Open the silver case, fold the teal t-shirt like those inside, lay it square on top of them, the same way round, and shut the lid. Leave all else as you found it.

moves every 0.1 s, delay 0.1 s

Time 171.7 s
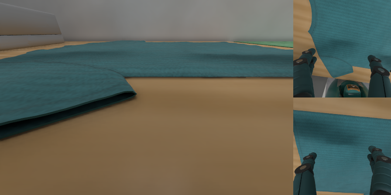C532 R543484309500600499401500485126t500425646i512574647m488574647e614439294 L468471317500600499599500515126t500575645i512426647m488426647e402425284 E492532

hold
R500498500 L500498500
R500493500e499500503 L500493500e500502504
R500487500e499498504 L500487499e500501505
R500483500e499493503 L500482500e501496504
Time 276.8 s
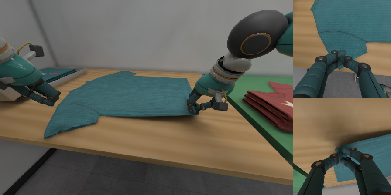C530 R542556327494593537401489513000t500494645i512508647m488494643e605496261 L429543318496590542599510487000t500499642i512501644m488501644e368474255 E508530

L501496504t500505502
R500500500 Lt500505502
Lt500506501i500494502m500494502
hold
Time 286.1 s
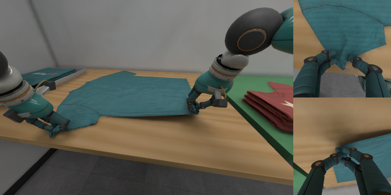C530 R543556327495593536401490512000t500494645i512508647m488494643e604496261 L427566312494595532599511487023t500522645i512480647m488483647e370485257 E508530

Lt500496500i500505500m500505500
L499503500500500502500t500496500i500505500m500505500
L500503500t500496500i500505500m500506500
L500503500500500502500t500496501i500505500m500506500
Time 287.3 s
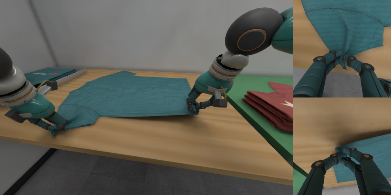C530 R542556327495593536401490512000t500494645i512508647m488494643e604496261 L427566312491594532598514487000t500510647i512495648m488493649e371485258 E508530

L501503500t500479489i500517492m500518491
Lt500469481i500525486m500527485
L501502499t500467479i500527484m500528484
hold
Lt500468479
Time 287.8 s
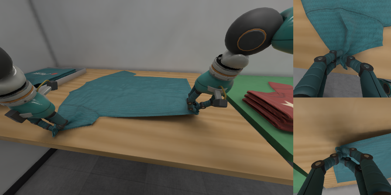C530 R543556327495593536401490512000t500494645i512508647m488494643e604496261 L427566312491594532598514487000t500508646i512496648m488495647e371486258 E508530

hold
hold
L500503500
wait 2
R500499501499500500500 L500498500
R499498502 L500492500
R499496503499500500500 L500487501499499499500t500470481i500525486m500525486
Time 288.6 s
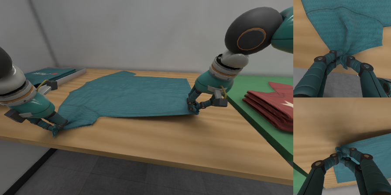C530 R542555328495594535401490512000t500494645i512507647m488494643e604495261 L427564312491594532598514487000t500508646i512496648m488495647e371485258 E508530

R500496502 L501485501t500476486i500520489m500520489
R500496502498500500500 L501484502t500481490i500516492m500516492
R500496503 L501482504500500499500t500483491i500514493m500514493
R500496504498500500500 L500481505499500498500
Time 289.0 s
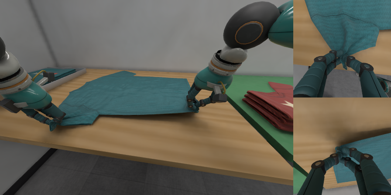C530 R542553329495594533401490512000t500494645i512507647m488494643e603494262 L428557313492595531598513488000t500508646i512496648m488495647e370481258 E508530

R500497503498500500500 L501481506
R500496504498500499500 L501480508499500499500
R500496505497500499500 L501480509
R501496506497500499500 L501480511499500499500
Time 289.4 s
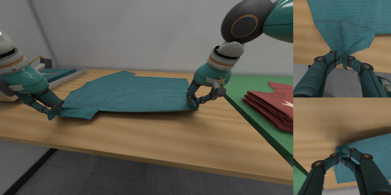C530 R542552331495595530401491513000t500494645i512507647m488494643e601493264 L428549316494595530599511488000t500508646i512496648m488495647e370477258 E508530

R501496505497500499500 L502480512499500498500
R501496505 L502480514
R501496506498500500500 L502481515500500499500
R501497506497500500500 L502482516499500499500
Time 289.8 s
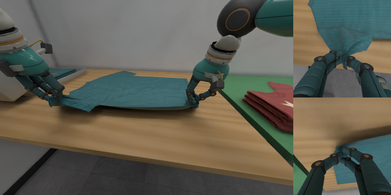C530 R543550333496597526401493513000t500494645i512507647m488494643e599491266 L429539322496596529599508487000t500508646i512496648m488495647e372474260 E508530

R501497506497500499500 L502483517499500499500
R501497506497500499500 L502485518499500499500
R501497507497500499500 L503485519500500498500
R501497507498500499500 L503486520500500498500
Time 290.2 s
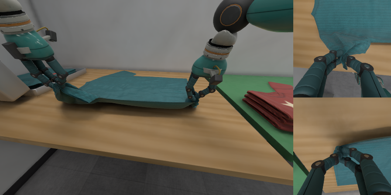C530 R543549336497597522401494513000t500494645i512507647m488494643e596490269 L430533329498596528599506487000t500508646i512496648m488495647e374473264 E508530

R501498506498500499500 L503487520
R501498506497500500500 L503489520499500499500
R501498506497500500500 L503490519
R501498506498500499500 L502491519
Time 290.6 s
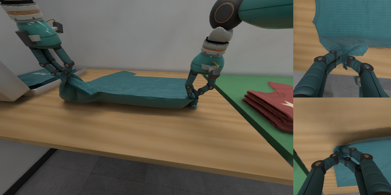C530 R543548338498598518401495513000t500494645i512507647m488494643e593489270 L431528338499596527599504487000t500508646i512496648m488495647e379473269 E508530

R501498505498500499500 L502493518500499499500
R501499505 L502494518
R500499505498500500500 L502494517500500499500
R501499505498500499500 L502495516
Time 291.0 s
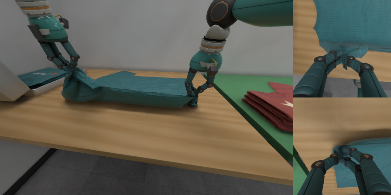C530 R544547340499599516401497513000t500494645i512507647m488494643e590488272 L432525346501596527599503488000t500508646i512496648m488495647e383473273 E508530

R501498505 L502496515500500499500
R500499504499500500500 L502498513
R500500503499500500500 L501498511
L501499507500500500500
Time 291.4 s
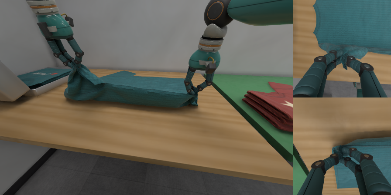C530 R544547342500599514401498513000t500494645i512507647m488494643e587487273 L433524352502596527599502487000t500508646i512496648m488495647e386474276 E508530

hold
L500500500
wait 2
R500500500499500500500
L500501501
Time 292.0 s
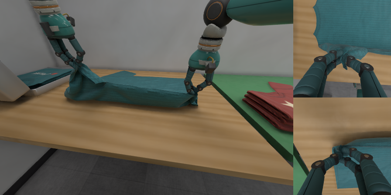C530 R544547342500599513401498513000t500494645i512507647m488494643e587487273 L433524352502596527599502487000t500508646i512496648m488495647e387474277 E508530

L500502501
L500502501499500500500
hold
hold
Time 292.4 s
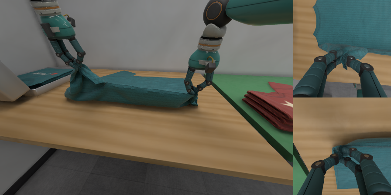C530 R544547342500599513401498513000t500494645i512507647m488494643e587487274 L433524353502597526599502487000t500508646i512496648m488495647e387474277 E508530

hold
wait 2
R501500502 L501498506
R501499504499499500500 L502497513
R501499505 L503496518499500499500
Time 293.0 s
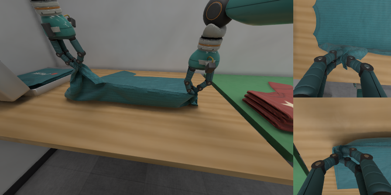C530 R544546343500599512401498513000t500494645i512507647m488494643e586487274 L433524355502597526599502487000t500508646i512496648m488495647e390474279 E508530

R501499506498500499500 L503496520
R501500506498500499500 L503498522498500499500
R501499506498500499500 L503499524498500500500
R501500506498500500500 L503500523496500500500
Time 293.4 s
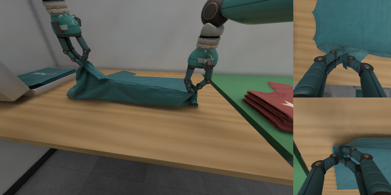C530 R545546345501599510401499513000t500494645i512507647m488494643e582486276 L434523363503597523599500487000t500508646i512496648m488495647e399474285 E508530

R501499506498500500500 L503501521496500501500
R501500505498500500500 L503502519496500501500
R501500504498500500500 L502502515497500501500
L501501508
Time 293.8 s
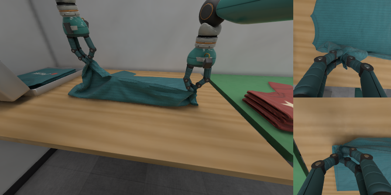C530 R545546348501600507401500513000t500494645i512507647m488494643e577485277 L435523372503598517599500487000t500508646i512496648m488495647e413472291 E508530

hold
L499500500500499500500
hold
hold
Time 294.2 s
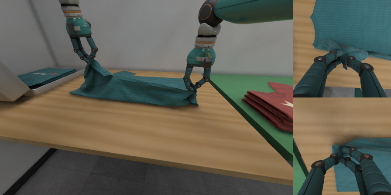C530 R545546348501600506401500513000t500494645i512507647m488494643e577485277 L435523373502599516599500488000t500508646i512496648m488495647e414472292 E508530

hold
hold
L499500499
R499500499 L499500498 B502500499
